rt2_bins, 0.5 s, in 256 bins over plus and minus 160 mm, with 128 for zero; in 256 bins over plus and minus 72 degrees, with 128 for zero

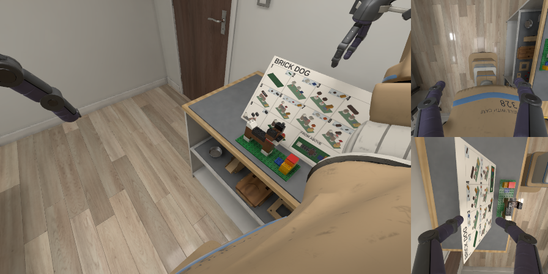R 232 -679 360, 0 -1 -100, 0 100 -1, 60, tips 0 -39 146, 0 38 147. L 277 52 466, 0 0 -100, 0 -100 0, 126, tips 0 75 146, 0 -74 147. Base. Head -38 48. Camera 81 -51 576, 53 -41 -74, -62 -79 0

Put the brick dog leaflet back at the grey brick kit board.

0 124 134 131 128 128 128 133 128 128 128 128 128 128 128 128 128 128 128 128 0 128 128 128 128 128 128 128 128 128 128 128
